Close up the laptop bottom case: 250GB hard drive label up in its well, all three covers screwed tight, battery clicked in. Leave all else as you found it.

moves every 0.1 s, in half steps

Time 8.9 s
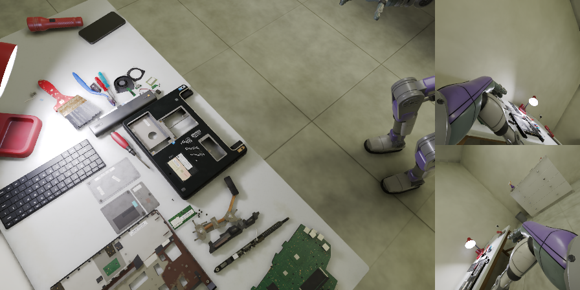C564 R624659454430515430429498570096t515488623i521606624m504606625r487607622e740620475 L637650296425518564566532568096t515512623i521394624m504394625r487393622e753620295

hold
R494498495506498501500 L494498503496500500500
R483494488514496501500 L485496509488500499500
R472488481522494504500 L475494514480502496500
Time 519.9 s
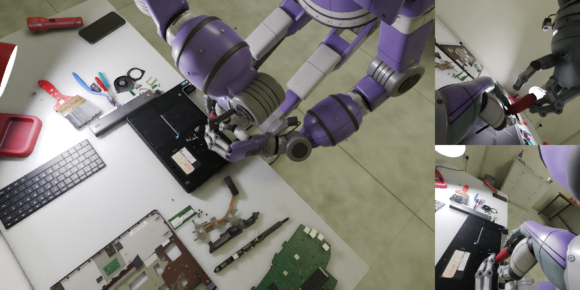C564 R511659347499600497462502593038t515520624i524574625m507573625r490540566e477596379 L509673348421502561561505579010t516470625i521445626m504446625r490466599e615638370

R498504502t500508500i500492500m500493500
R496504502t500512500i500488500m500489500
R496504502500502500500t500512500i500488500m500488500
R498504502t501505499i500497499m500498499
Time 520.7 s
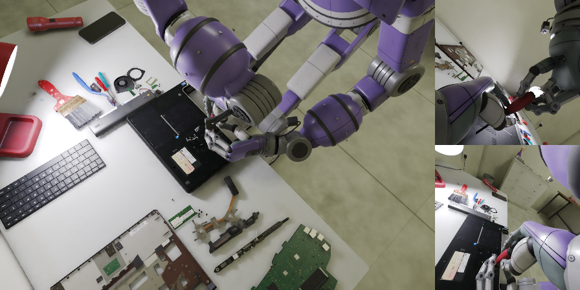C564 R510660348499600497464502593013t515534623i524562625m507562624r491541563e477597379 L509673348421502561561505579010t516470625i521445626m504446625r490466599e615638370

Rt506537480i496478490m499480490r500500497
R502506500
R502506500498502500500r499500497
Rt508535482i494480492m494482492 Li500502499
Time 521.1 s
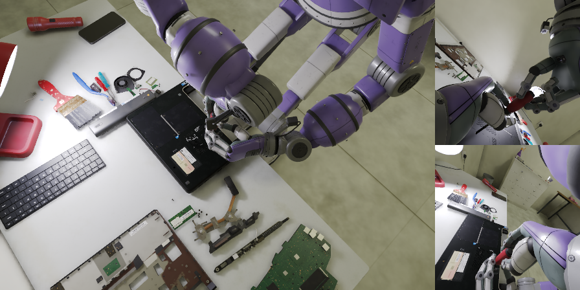C564 R511660348499600497464502593011t512535623i526561624m511562624r490541560e477597379 L509673348421502561561505579010t516470625i521445626m504446625r490466599e615638370

Rt509534483i494481493r500501497
Rt509533484i495482493 Li500501500
Rt509532485m498484493 Li500499500
Rt508531485m499486493r500501499 Li500499500
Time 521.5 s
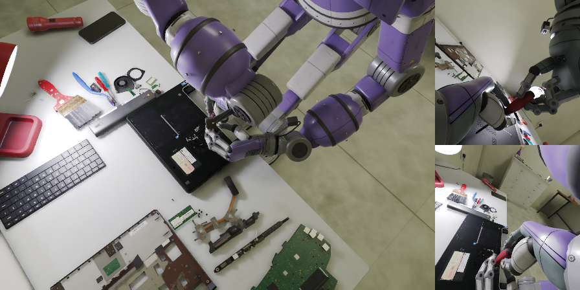C564 R511660348499600497465503594012t514534623i523562625m507560624r490541557e477597379 L509673348421502561561505579010t516470625i521446625m504446625r490466599e615638370

Rt507530486i497481493m499487494
Rt506530486i497482493m499488494r499501499
Rt505529487 Li500501500
Rm499489495 Li500502500
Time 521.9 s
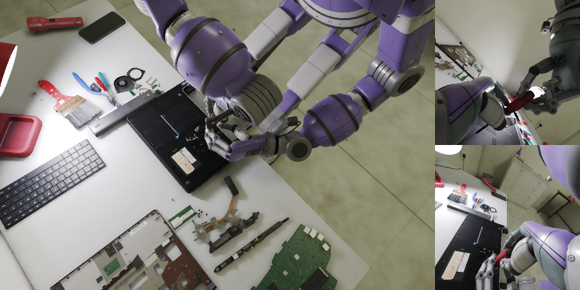C564 R511660348499600497465503594012t516534623i523562625m506560624r490543556e477597379 L509673348421502561561505579010t516470625i521445625m504446625r490466599e615638370

R500506500500514498500t504528487 Li500503500
R500506500500556496500 Li500503500
R498506500498596496500
R496506500498612496500e464526543 Li500503499
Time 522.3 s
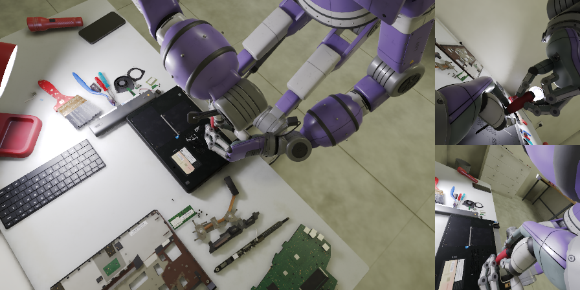C564 R511660348499600497501503600011t515534623i523562625m506559624r489543556e475600383 L509673348421502561561505579009t516470625i521446626m504446625r490466599e615638370

R496506500498614496500e451508547 Li500500499
R496506500499616494500 Li500494500
R496506500499618494500e442522577 Li499492501
R498506502499616494500 Li499495500
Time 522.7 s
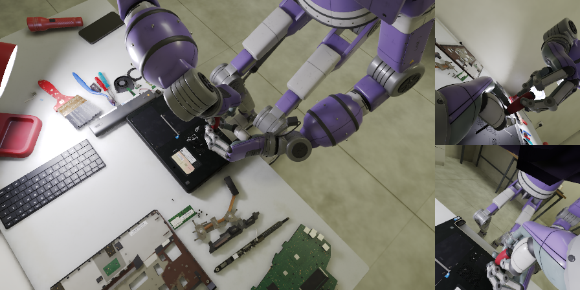C564 R511660348499600497575503566011t515534623i523562625m506559624r489543556e464603395 L509673348421502561561505579011t516470625i521442626m504446625r490466599e615638370

R498506502499614494500e458540600 Li500502500
R498506502498616496500 Li501505499
R498506502498618496500
R498508502499618494500 Li500502500
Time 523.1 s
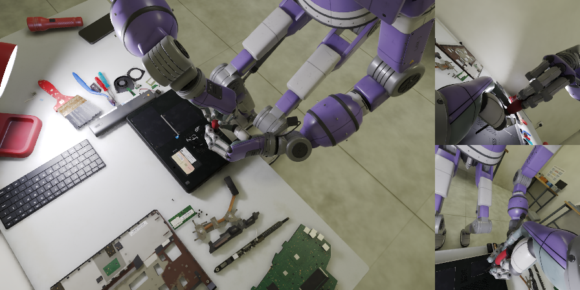C564 R510660348499600497600501499011t515534623i523562625m506559624r489543556e457610416 L509673348421502561561505579010t516470625i521444625m504446625r490466599e615638370

R498508504499618494500
R500510504498618496500
R502510504498616496500 Lr500499500
R502512504498616496500
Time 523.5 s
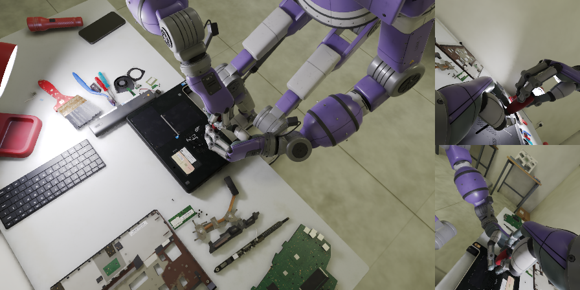C564 R511660348500600496558497418011t514534623i523562625m506559624r489543556e459619433 L509673348421502561561505579010t516470625i521445626m504446625r490466599e615638370

R500512502498618496500t504529487
R500512502498618498500
R500512502500616498500t508529487i497482493
R502512502500620496500t511530487m500486494 Lr500501501
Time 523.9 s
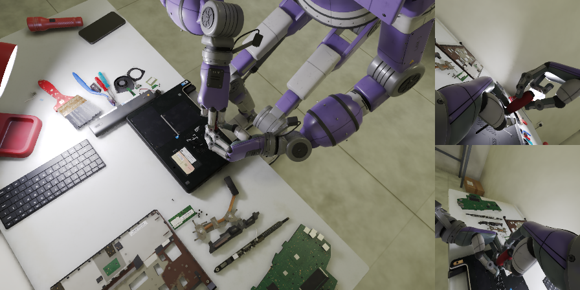C564 R511661348500600495478495403010t508535622i524560625m506561624r489543556e479636437 L509673348421502561561505579010t516470625i521445626m504446625r490465599e615638370

R502510502500606498500t514530486e606546460
R502510504502564500500e553520469
Rt517530487
Lr500500499
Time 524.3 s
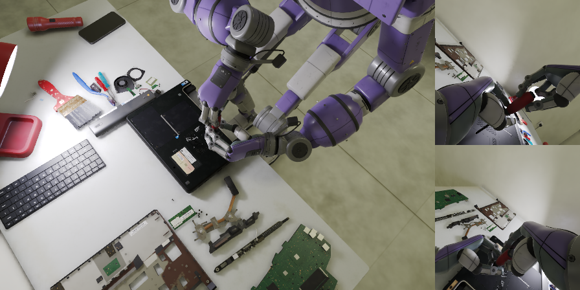C564 R511661349499600495435495424010t506535622i524559624m507562624r489543556e492641431 L509673348421502561561505579010t516470625i521445626m504446625r490466600e615638370

R500510502502502500500t518529487i497485494
Lr500499499
Rt519528488i497486494m498486494
hold
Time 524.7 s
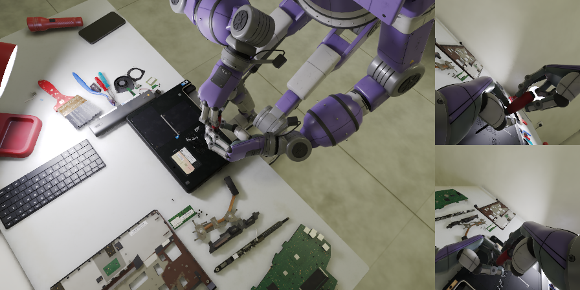C564 R511661349499600495434495425010t508534623i525559624m507561624r489543556e492641431 L509673348421502561561505579010t516470625i521445626m504446625r490465598e615638370

Rt519528488m499487494 Lr500500501
hold
Ri496485494
Ri496484493 Lr500500501
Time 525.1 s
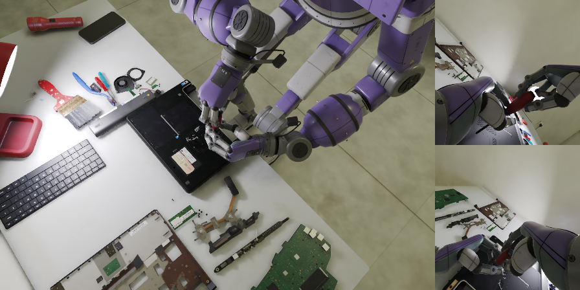C564 R511661349499600495435495425011t511534623i525560625m507561624r489543556e492641431 L509673348421502561561505579010t516470625i521445626m504446625r490465599e615638370

Rt517529487
Lr500500501
Rt517530486i495482493m498487494
hold
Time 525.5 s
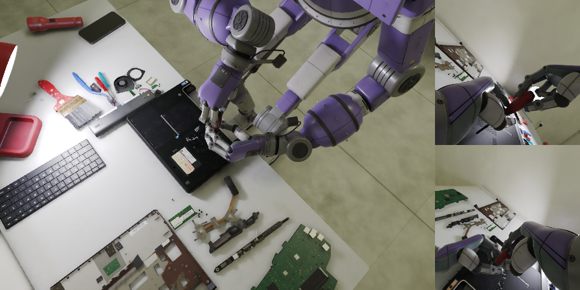C564 R511661349499600495435495425011t512534623i525560625m507560624r489543556e492641431 L509673348421502561561505579010t516470625i521445626m504446625r490466600e615638370

Rt517531485i495481492
Lr500500499
Rm500489495
Rt516533484 Lr500500499
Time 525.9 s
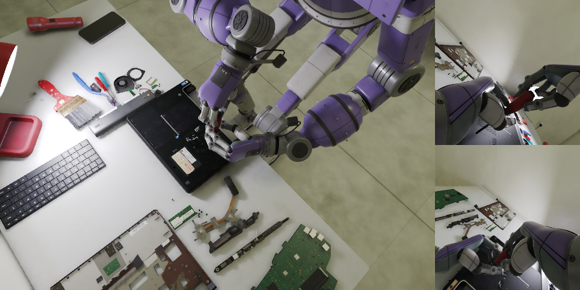C564 R511661349499600495435495424011t514534623i522562625m505559624r489543556e492641431 L509673348421502561561505579010t516470625i521445626m504446625r490466599e615638370

hold
Lr500499500
Lr500499501
Rt513533483i498478491m500489495 Lr500499502
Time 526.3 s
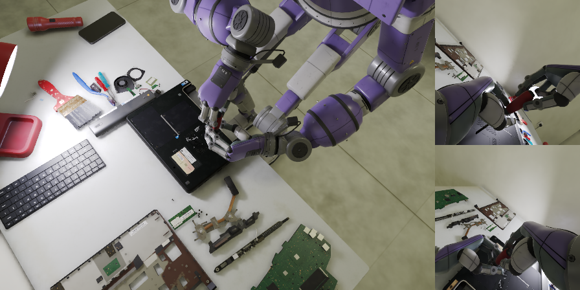C564 R511661349499600495435495424011t515534623i522562625m505559624r489543556e492641431 L509673348421502561561505579010t516470625i521445626m504446625r490465598e615638370

Lr500499503
Lr500499504
hold
Lr499499503
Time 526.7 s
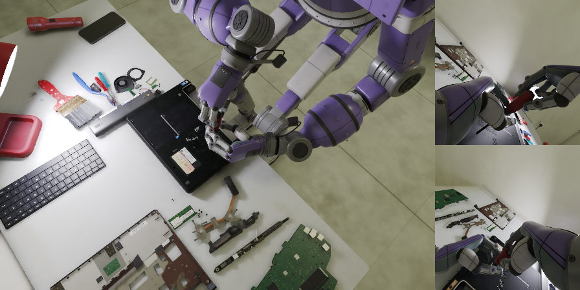C564 R511661349499600495435495425011t516534623i523563625m505558624r489543556e492641431 L509673348421502561561505579010t516470625i521445626m504446625r491466600e616638370

Rt511532484 Lr499499502
Lr499499500
Lr499499499
Lr500498498
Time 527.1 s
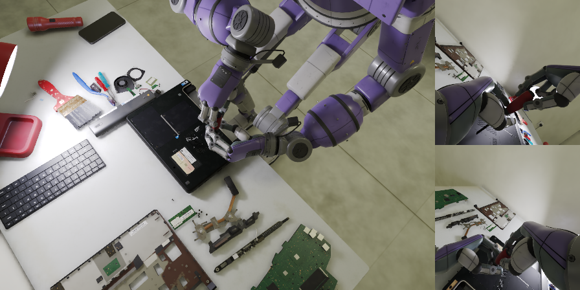C564 R511661349499600495434495425011t516534623i523563625m505558623r489543556e492641431 L509673348421502561561505579010t516470625i521445626m504446625r490465600e616638370

Rt510531485m501491496 Lr501499498
hold
Lr501501501
Rt508530486 Lr501501503
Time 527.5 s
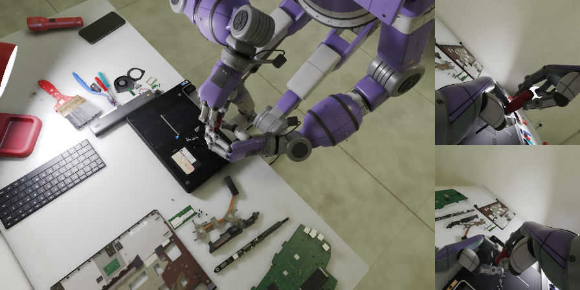C564 R511661349499600495434495425011t517534623i523563625m506558624r489543556e492641431 L509673348421502561561505579010t516470625i521445626m504446625r490465598e615638370

R500510500502498500500 Lr501502503
R498508500502466502500 Lr501502503
R498506502502434502500t507529486i498478491m500492496 Lr500501503
R498504502502446500500 Lr498499502
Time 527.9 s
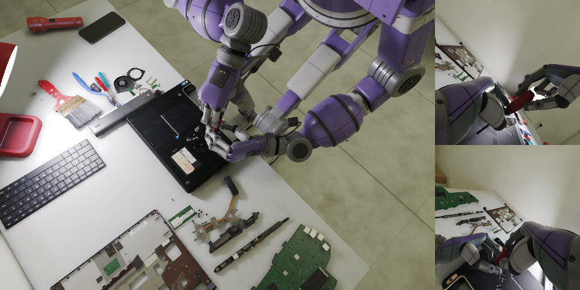C564 R511661348498600495454495411011t518534623i524563625m506558624r489543556e486639434 L509673348421502561561505579010t516470625i521445626m504446625r492468600e616638370

Lr498496501
R502506500500494500500t505528488m500494497 Lr498493501
Lr499492501
Rt504526489i494479491m500495498 Lr499492501
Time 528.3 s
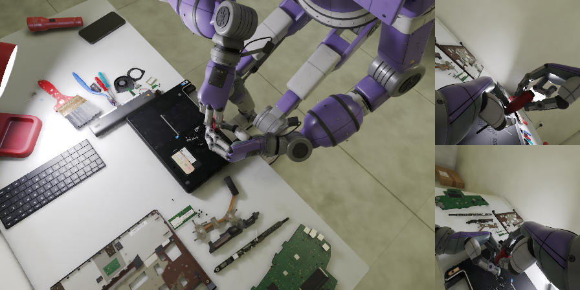C564 R511661349499600495464495407010t519534623i527562625m506557623r489543556e482638435 L509673348421502561561505579010t516470625i521445626m504446625r489464598e616638370

R500500500500500500500t503525489m500496498 Lr500495502
Lr501500503
Lr502507500
Lr503508499
